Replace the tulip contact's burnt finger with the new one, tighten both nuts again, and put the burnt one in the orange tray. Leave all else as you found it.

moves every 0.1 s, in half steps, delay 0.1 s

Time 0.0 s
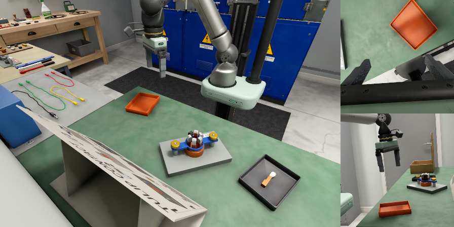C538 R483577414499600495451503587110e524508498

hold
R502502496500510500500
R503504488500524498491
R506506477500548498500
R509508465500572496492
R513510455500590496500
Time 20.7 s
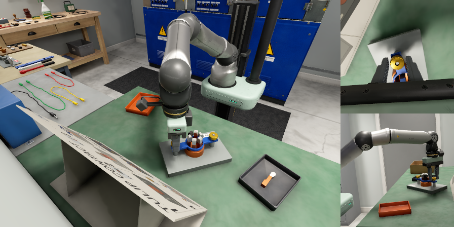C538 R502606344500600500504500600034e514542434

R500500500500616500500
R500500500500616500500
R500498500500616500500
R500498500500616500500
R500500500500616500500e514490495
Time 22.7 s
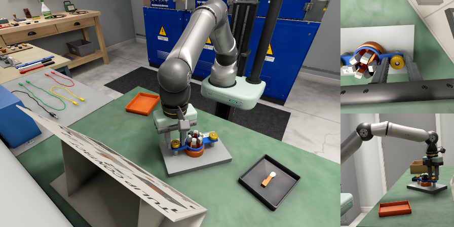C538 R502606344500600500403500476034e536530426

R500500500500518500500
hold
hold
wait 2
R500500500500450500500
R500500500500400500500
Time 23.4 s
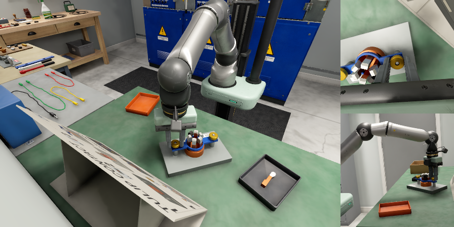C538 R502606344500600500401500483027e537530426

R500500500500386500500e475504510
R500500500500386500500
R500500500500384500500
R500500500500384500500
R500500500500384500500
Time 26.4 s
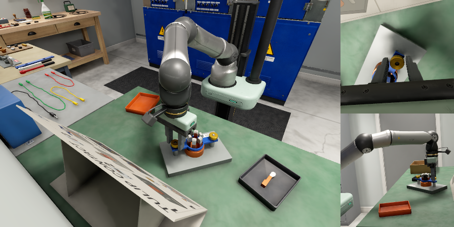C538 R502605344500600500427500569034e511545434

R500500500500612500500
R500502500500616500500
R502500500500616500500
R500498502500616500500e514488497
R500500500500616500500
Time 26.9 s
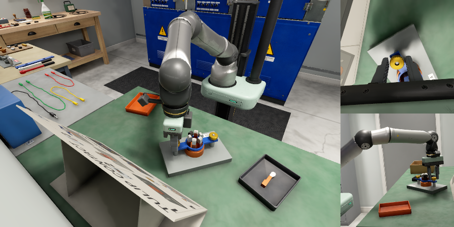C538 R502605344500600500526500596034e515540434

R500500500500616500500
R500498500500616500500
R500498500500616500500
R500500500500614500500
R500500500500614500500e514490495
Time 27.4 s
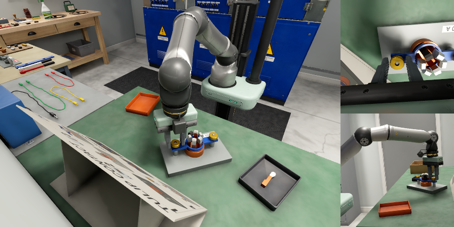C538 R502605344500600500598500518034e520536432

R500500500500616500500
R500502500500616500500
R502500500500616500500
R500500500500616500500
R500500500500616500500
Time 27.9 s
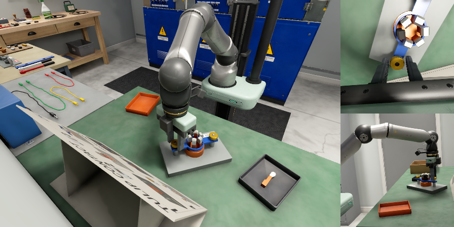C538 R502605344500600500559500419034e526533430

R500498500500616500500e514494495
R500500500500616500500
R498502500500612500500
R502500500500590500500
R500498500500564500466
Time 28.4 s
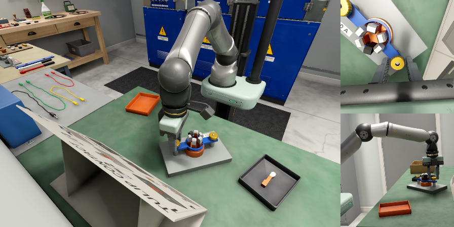C538 R502605344500600500456500410034e531531428

R498500500500534500500
hold
R500500500500502500500
hold
hold
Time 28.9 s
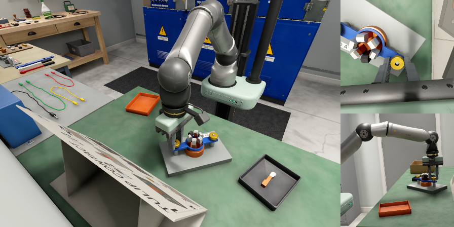C538 R502605344500600500437500422027e533531427

R500500502500450500500
R500500502500402500500
R500498502500386500500
R500498500500386500500e473510510
R500498500500386500500
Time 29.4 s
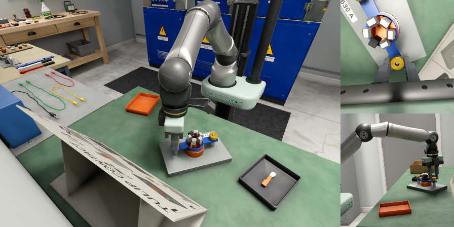C538 R502605344500600500502500400027e531531429

R500498500500386498500
R500498500500386498500
R500498500500386500500
R500498500500388500500
R500496500500386500500e477512510
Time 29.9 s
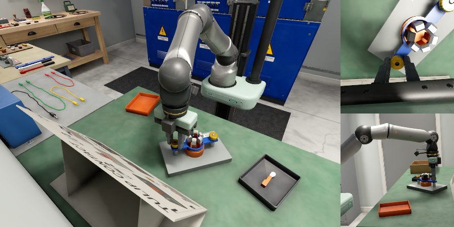C538 R502605344500600501590500457027e525534431

R500496500500386500500
R500496500500386498500
R500496500500386498500
R500496500500386500500
R500496500500388500500
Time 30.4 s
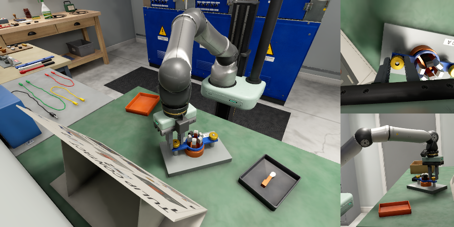C538 R502605344500600500579500561027e519537433

R502494500500386498500e478516506
R502494500500386498500
R500494500500386498500
R500502500500386500500
R500502500500394500500e484518505
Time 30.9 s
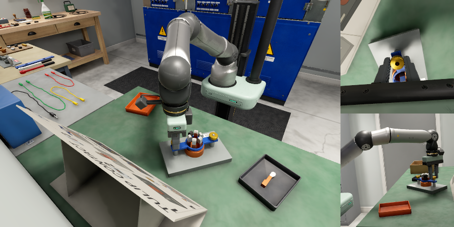C538 R502604344500600500482500598027e514541434

R500500502500430500500
R500500500500468500500
R502500500
R500500500500498500500
hold
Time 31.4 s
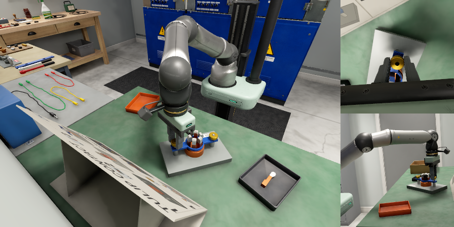C538 R502604344500600500441500580027e512544434

R500500500
R500498500
R500484500
R498470502500506500500
R489470513500532500500
R478478528500560500500
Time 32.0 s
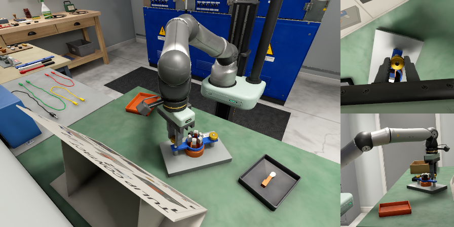C538 R501600345500600500445500584027e513543434

R469488536500582500500
R465506539500590500500e488480533
R474534530500568500500
R485558519500540500500
R494564506502518500500
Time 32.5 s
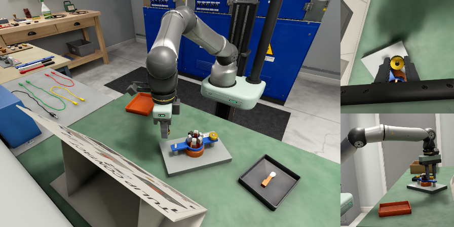C538 R493603354500600500510500599027e511537442

R498558502
R500540500
R500524500
R500510500
hold
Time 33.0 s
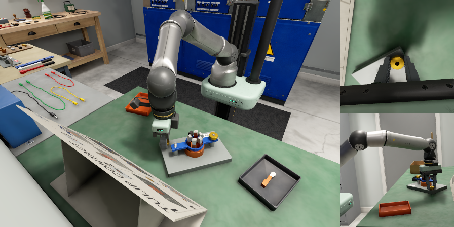C538 R493615354500600501515499599027e508540442

R500498500
hold
R500500500498500500511
hold
hold
hold
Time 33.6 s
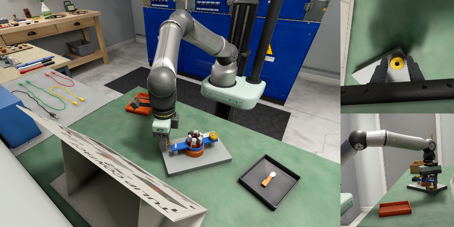C538 R493615354500600500515500599038e508540442

hold
hold
R500482500
R500462500500502500500
R504440500500510500500
R508428497502522498500
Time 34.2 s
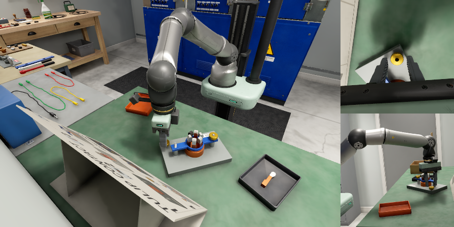C538 R493609354500600500516500599038e509538442

R518442499500556500500e522476498
R528468500500590500500
R534478500500602500500
R536480497500604500500
R534482498500606500500
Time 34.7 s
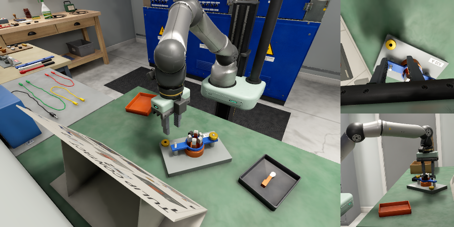C538 R500597354500600500577500564038e517530442

R534484500500606500500
R534486500500606500500e532476498
R534486500500606500500e530480496
R532490500500606498500e534478496
R536492499500606498500e536478495
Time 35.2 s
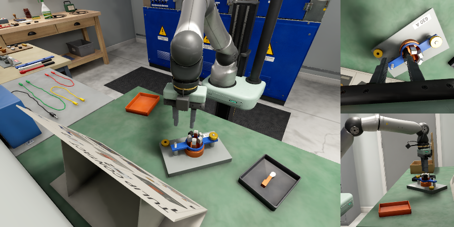C538 R510593354500600500595500468038e527523442

R534494498500606500500e536482493
R534498498500606500500e536484493
R534500500500606500500e536484495
R534500500500606500500e534486496
R534504500500606500500
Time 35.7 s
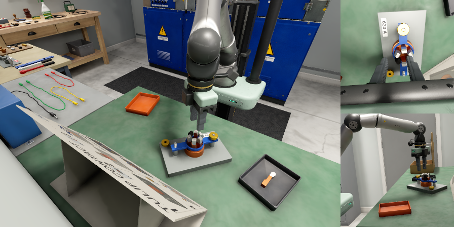C538 R519592353500600500521500402038e537517440

R534506500500606500500
R534508498500606500500
R532510498500604500500
R530510500500598500500
R528508500500588500500
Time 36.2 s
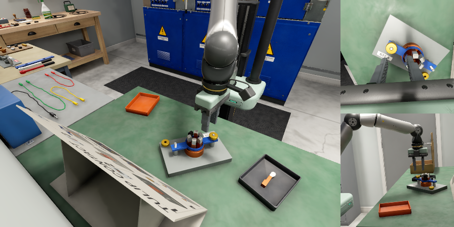C538 R528594353500600500428500430038e547514439

R522506498500564500500
R514504499500540500500
R506502502500520500500
R502500500500508500500
hold
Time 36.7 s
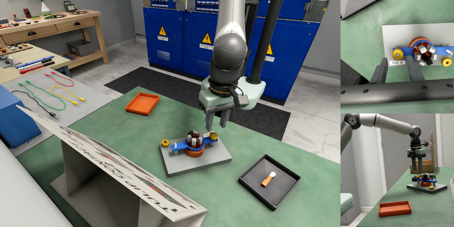C538 R533595353500600500405500468038e552513438

R500502500
hold
hold
R498502500
R498506502
R498518502
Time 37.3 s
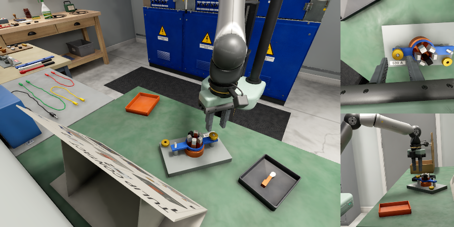C538 R533596353500600500405500469038e552513438

R500528500
R500536500e489506493
R500538500
R498530500
R502520500
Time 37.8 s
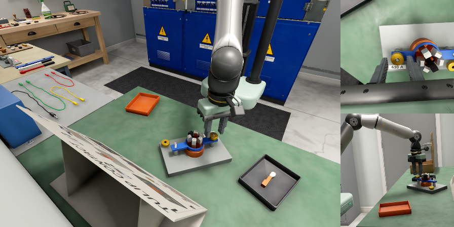C538 R532604353500600500405500469038e551515436

hold
R500502500
R500500500500500500462
hold
hold
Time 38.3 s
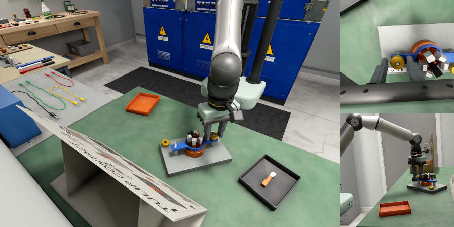C538 R532606353500600500405500469027e550515435

hold
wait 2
R500500500500450500500
R500500500500400500500
R500500500500384500500
R500500500500384500500e469506508
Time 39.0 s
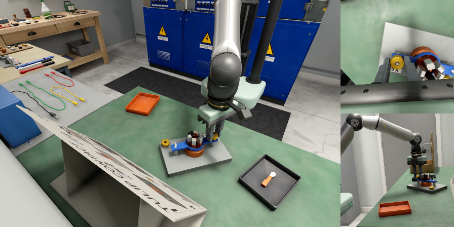C538 R532606353500600500423500436027e548516436

R502500500500384498500
R502500500500384498500
R502500500500384498500
R502500500500384498500
R502500500500384500500e464512507
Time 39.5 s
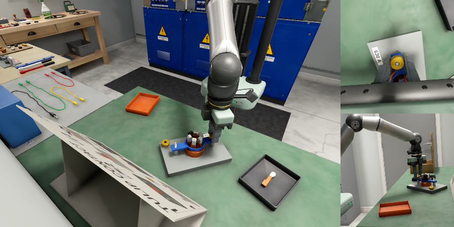C538 R532606353500600500525500403027e540517438

R502500500500384500500
R500500500500384498500
R500500500500386498500
R500500500500386500500
R500500500500384500500e464522505
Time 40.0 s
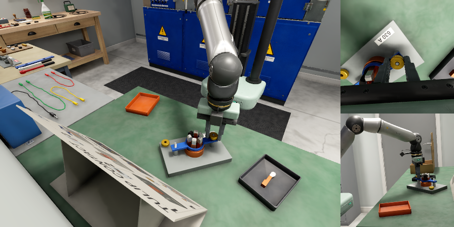C538 R532606353500600500598500480027e532521439

R500500500500384500500
R500500500500384500500
R500500500500384500500
R500500500500384500500e464526501
R500500500500384500500
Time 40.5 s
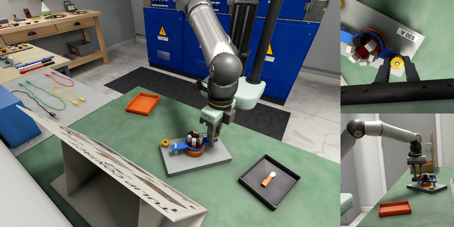C538 R532606353500600500561500579027e523526440

R500500500500384498500
R500500500500384500500
R500500500500384500500e470532498
R500500500500384500500
R500500500500392500500
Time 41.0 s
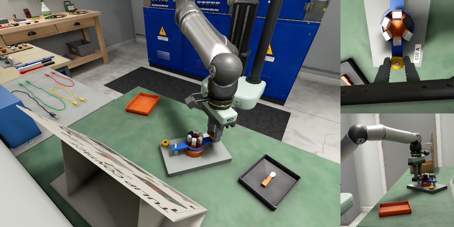C538 R532606353500600500454500589027e514534441

R500500500500422500500
R500500500500456500510e490518497
R500500500500480500507
hold
hold
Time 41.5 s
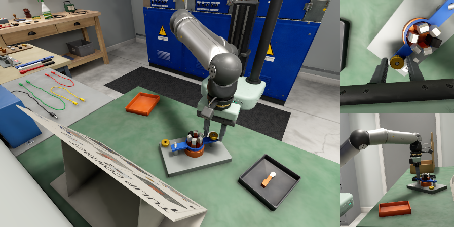C538 R532606353500600500411500545037e510539441

R500500500502508500500
R500500500502550500500
R502500500500594500500
R502500500500612500500e522470502
R500500500500616500500
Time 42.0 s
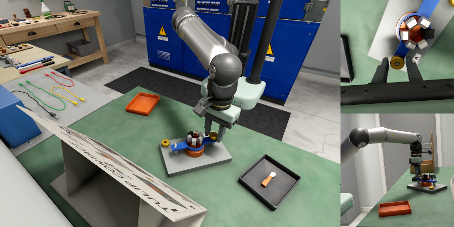C538 R532606353500600500433500575034e513536440

R500500500500616500500
R500498502500616500500e528474502
R500500500500616500500
R500500500500616500500
R500498500500616500500e528478496
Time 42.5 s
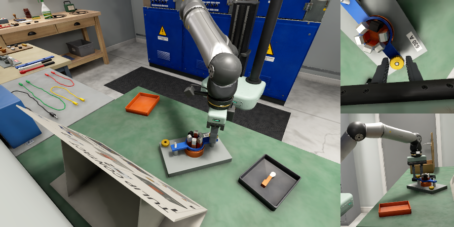C538 R532606353500600500539500592034e521528441

R500500500502616500500
R500500500502614500500
R500500500500616502500
R498500500500616502500e530482498
R500500500500614500500
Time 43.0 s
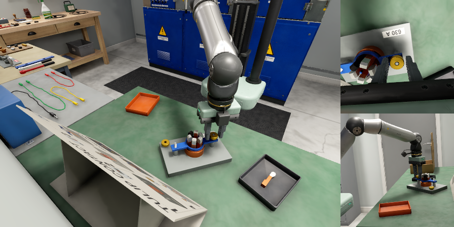C538 R532606353500600500600500505034e530522440

R500500500500616500500
R502498500500616500500
R500500500500616500500e526490496
R498500500500616500500
R500500500500616500500
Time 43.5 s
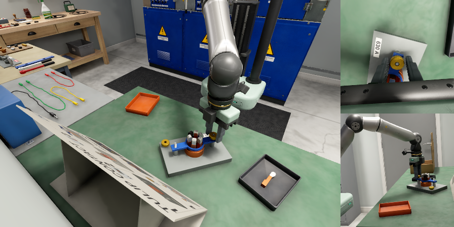C538 R533606353500600500548500412034e538518438

R502500500500614500500
R500500500500614500500
R500500500500616500500e524494494
R500500500500616502500
R498500500500610502500
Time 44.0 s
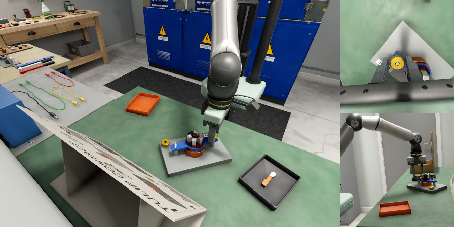C538 R533606353501600500442500418034e546516437

R500500500500578500500
R500500500500544500466
R500500500500520500500
hold
hold
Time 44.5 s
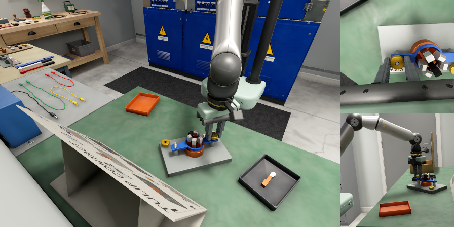C538 R532606353500600500405500469027e551515436

hold
hold
R500500500500450500500
R500500500500400500500e473504508
R500500500500384500500
R502500500500384500500
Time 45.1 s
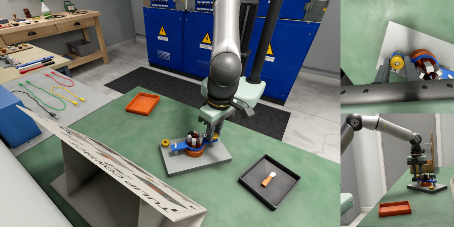C538 R532606353500600500431500428027e548516436

R502500500500384500500
R502500500500384498500
R502500500500384498500e464510507
R502500500500384498500
R502500500500384498500
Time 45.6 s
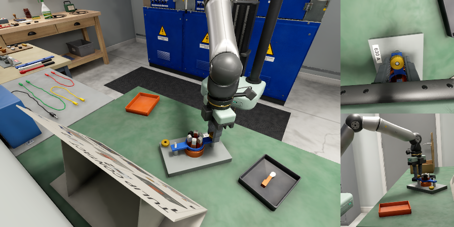C538 R532606353500600500535500406027e540518438

R502500500500384500500
R502500502500384500500e466514506
R502500502500384500500
R500500502502384500500
R500500502502384500500
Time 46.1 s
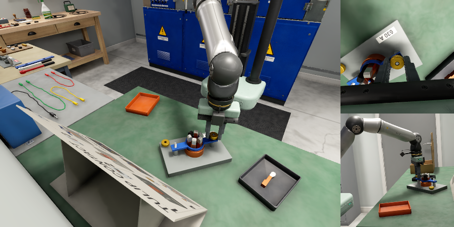C538 R532606353500600500600500491027e531521440

R500500502500384500500e464522503
R500500502500386498500
R500500502500386500500
R500500500500384500500
R500500500500382500500e466528500
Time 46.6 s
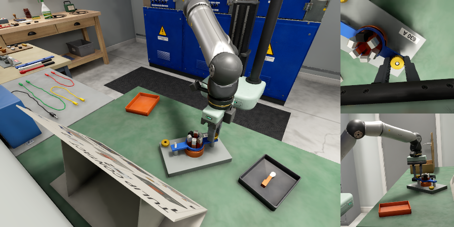C538 R532606353500600500551500586027e523526441

R500500500500384500500
R500500500500386500500
R500500500500386500500e470532498
R500500500500384500500
R500500500502390500500
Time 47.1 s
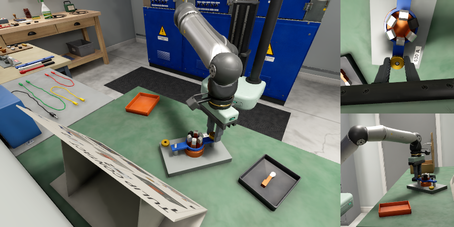C538 R532606353500600500445500584027e514534441

R500500500502420500500
R500500500500456500510
R500500500500482500507
R500500500500502500500
R500500500500548500500e506494500
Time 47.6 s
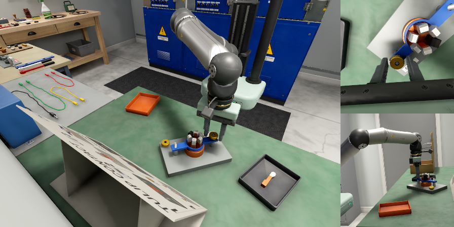C538 R532606353500600500411500546034e511538440

R500500500500594500500
R500500500500614500500
R502500500500616500500e526472500
R502500500500616500500
R500500500500616500500
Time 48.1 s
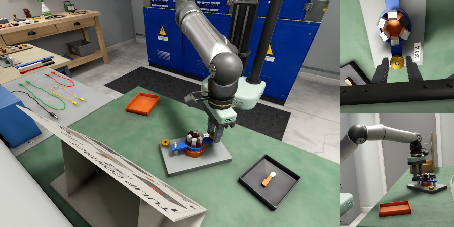C538 R533606353500600500483500599034e515533441

R500498500500616500500
R500500500500616500500e526478498
R500500500500616500500
R500500500500616500500
R500498500500616500500
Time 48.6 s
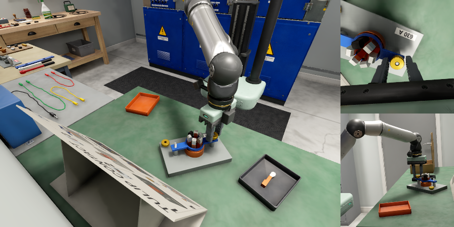C538 R532606353500600500582500558034e524526440

R500500500500614500500e528482496
R500500500500616500500
R500500500500616500500
R500500500500616500500
R500500500500616500500e528490496
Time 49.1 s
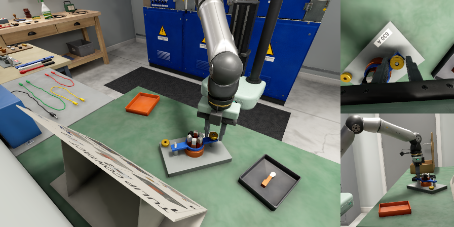C538 R533606353500600500587500452034e533520439

R500500500500616500500
R500500500500614500500
R500500500500614500500
R500500500500616500500
R500500500500616500500e524492496
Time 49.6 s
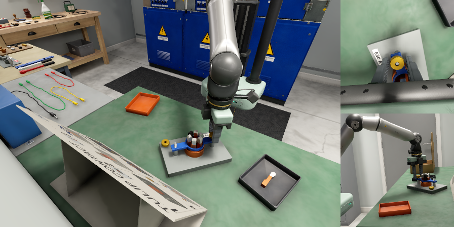C538 R532606353500600500495500400034e542517438

R500500500500616500500
R498500500500616500500
R502500500500610500500
R500500500500578500500
R498500500500542502466
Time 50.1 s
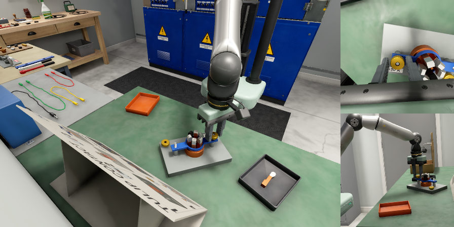C538 R533606353500600500410500456034e549515436

R500500500500518502500
R500500500500506500500
hold
hold
hold
R500500500500450500500e482502505
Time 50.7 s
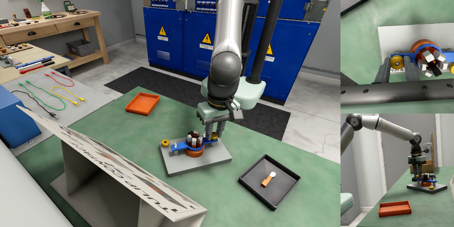C538 R532606353500600500405500469026e551515436

R500500500500400500500
R500500500500384500500
R500500500500384500500
R500500500500384500500
R500500500500384500500e466510506
